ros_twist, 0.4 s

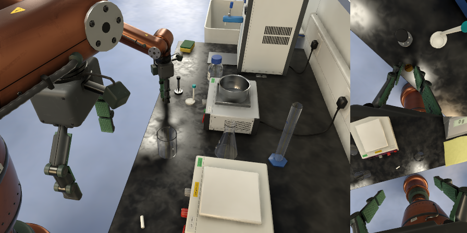R 510 13 379, 0 0 -100, 0 -100 0, 138. L 489 684 24, 0 0 -100, 51 -86 0, 36. Camera 710 -266 745, -14 74 -65, 99 17 -1

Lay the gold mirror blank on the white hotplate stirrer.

right_twist: {linear: {x: 0.000, y: 0.000, z: 0.000}, angular: {x: 0.00, y: 0.00, z: 0.00}}
right_gripper: {position: 0.138}
left_twist: {linear: {x: 0.001, y: -0.001, z: -0.002}, angular: {x: 0.00, y: 0.00, z: 0.00}}
left_gripper: {position: 0.021}
